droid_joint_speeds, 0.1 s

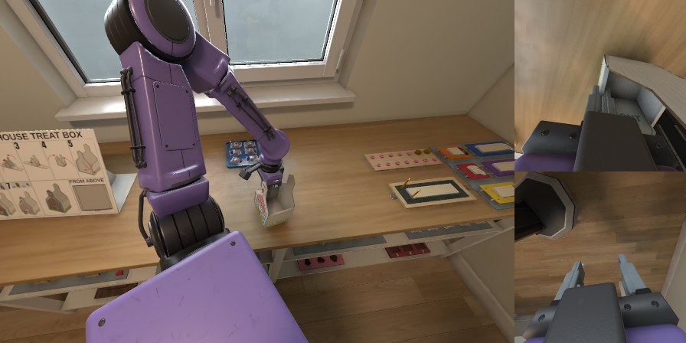R joints 126 76 71 126 -33 -121 21, 390 -285 218, 0 0 -100, 94 -34 0, 60. L joints 169 33 -21 134 -38 -44 16, 324 377 76, -8 0 -100, -18 -98 2, 6. Torso joints 669. Base. Head 58 49. Camera 92 66 622, 35 56 -75, 84 -54 0

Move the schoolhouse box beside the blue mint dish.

[0.02, -0.01, 0.00, 0.00, 0.02, -0.01, 0.02, 0.36, -0.05, 0.06, -0.47, -0.47, 0.34, 0.12, -1.33, 1.00, -0.004, 0.000, 0.000, 0.00, 0.00, 0.00]
